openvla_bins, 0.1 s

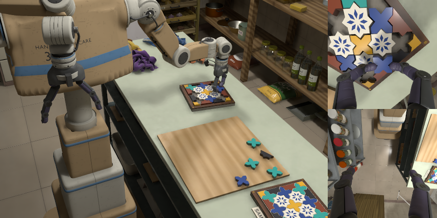R -247 7 1037, 0 82 58, 91 -24 34, 126, tips 0 -74 146, 0 74 147. L 269 -96 1886, 0 82 58, 52 -49 70, 26, tips 0 23 130, 0 -20 131. Base. Camera 1843, 0 -82 -58

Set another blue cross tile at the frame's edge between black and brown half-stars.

128 128 128 128 128 128 255 128 128 128 128 128 128 128 129 129 128 128 128 24 128 128 128 128 128 128 128 128 128
